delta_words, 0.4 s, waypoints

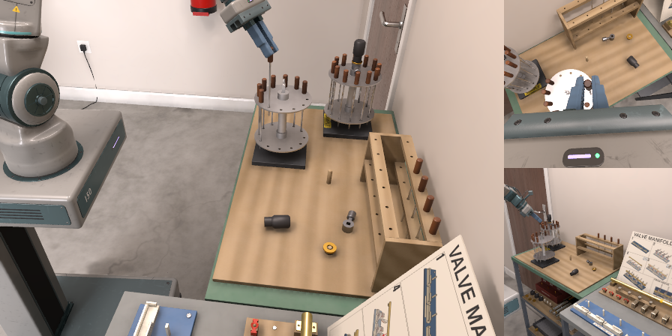R 39 369 899, 55 76 -35, -54 0 -84, 11. Camera 691, 0 61 79, 100 0 0

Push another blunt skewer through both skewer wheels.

R down 76 near 1 tipaway 0 close 11
